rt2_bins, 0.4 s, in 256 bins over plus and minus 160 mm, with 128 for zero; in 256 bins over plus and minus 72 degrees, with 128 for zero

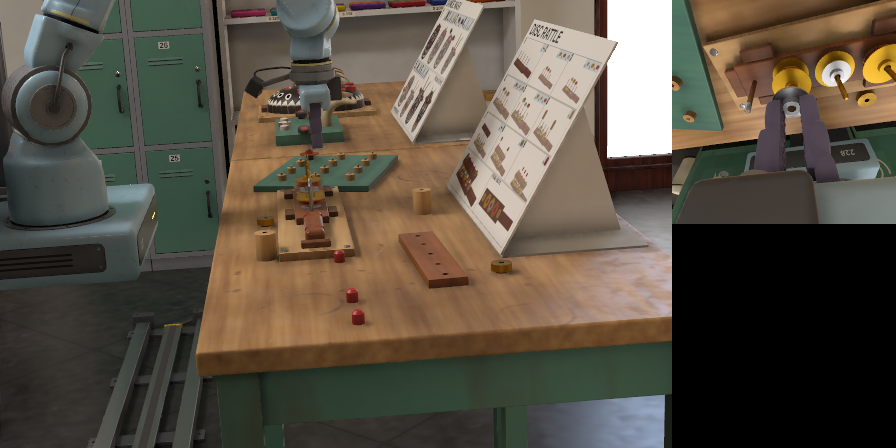R 458 44 108, 0 0 -100, 0 -100 0, 12. Base. Camera 392 -1677 405, 5 97 -25, 100 -7 -6

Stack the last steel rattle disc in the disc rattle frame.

0 115 96 121 128 128 128 255 128 128 128
